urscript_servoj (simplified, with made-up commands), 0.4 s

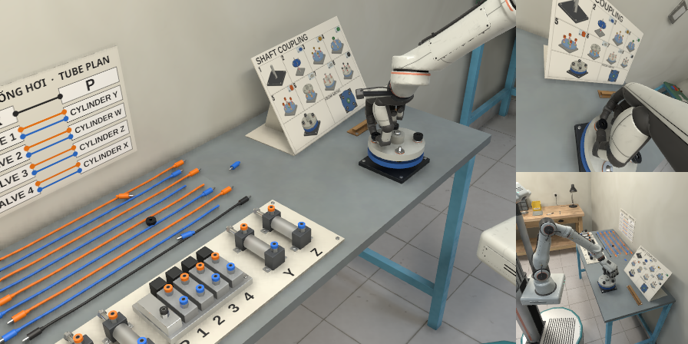R joints -21 12 122 -65 36 81, 596 124 78, 0 0 -100, 92 -40 0, 9, tips 22 44 155, 27 85 156, 9 64 98, -14 59 88, -31 58 79. Torso joints 516. Base. Camera -411 1035 880, 73 -39 -56, -50 -87 -4
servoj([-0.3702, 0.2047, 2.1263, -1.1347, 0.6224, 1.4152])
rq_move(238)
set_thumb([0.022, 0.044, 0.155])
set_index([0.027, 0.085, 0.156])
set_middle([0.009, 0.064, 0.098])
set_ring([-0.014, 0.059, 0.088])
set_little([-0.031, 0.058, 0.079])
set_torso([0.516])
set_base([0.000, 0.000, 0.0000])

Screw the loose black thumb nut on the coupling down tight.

servoj([-0.3719, 0.2056, 2.1258, -1.1367, 0.6239, 1.4173])
rq_move(226)
set_thumb([0.023, 0.040, 0.155])
set_index([0.026, 0.090, 0.156])
set_middle([0.009, 0.064, 0.099])
set_ring([-0.014, 0.059, 0.089])
set_little([-0.030, 0.058, 0.078])
set_base([0.000, 0.000, 0.0001])
